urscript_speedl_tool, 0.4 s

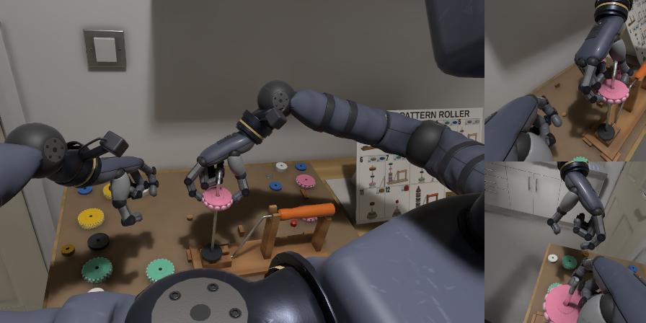R 4 466 515, 5 91 -41, -100 2 -7, 35, tips 15 12 113, 16 79 112, 6 45 62, -10 43 56, -22 42 51. L -117 459 475, 45 89 -9, -19 0 -98, 34, tips 15 -13 109, 15 -80 111, 6 -44 74, -10 -40 66, -22 -39 59. Base. Camera 670, 7 58 81, 99 -11 0

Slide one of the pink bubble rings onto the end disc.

speedl(in_tool([-0.077, 0.004, 0.176, -0.01, 0.00, -0.01]), a=5) # right
rq_move(203) # right
set_thumb([0.002, -0.003, 0.001]) # right
set_index([-0.002, 0.006, 0.002]) # right
set_middle([0.000, 0.000, 0.000]) # right
set_ring([0.000, 0.000, 0.000]) # right
set_little([0.000, 0.000, 0.000]) # right
speedl(in_tool([0.000, 0.000, 0.000, 0.00, 0.00, 0.00]), a=5) # left
rq_move(167) # left
set_thumb([0.000, 0.000, 0.000]) # left
set_index([0.000, 0.000, 0.000]) # left
set_middle([0.000, 0.000, 0.000]) # left
set_ring([0.000, 0.000, 0.000]) # left
set_little([0.000, 0.000, 0.000]) # left
set_base([0.000, 0.000, 0.000])
